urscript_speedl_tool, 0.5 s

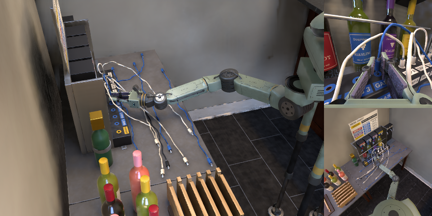R -278 1042 1406, -99 1 17, 17 -2 98, 14. Base. Camera 1924, -2 62 78, 100 3 0

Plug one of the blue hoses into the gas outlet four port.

speedl(in_tool([0.045, 0.001, -0.003, -0.01, 0.08, 0.00]), a=5)
rq_move(255)
set_base([0.000, 0.000, 0.000])
